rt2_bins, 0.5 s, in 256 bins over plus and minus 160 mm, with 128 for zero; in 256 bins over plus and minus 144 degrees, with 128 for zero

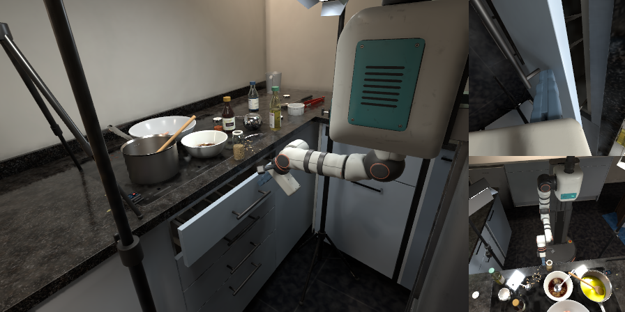R 459 -229 83, 66 2 -75, 75 -3 66, 0. Camera -32 482 598, 59 -68 -42, -77 -63 -7

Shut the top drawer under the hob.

0 169 129 125 128 122 128 255
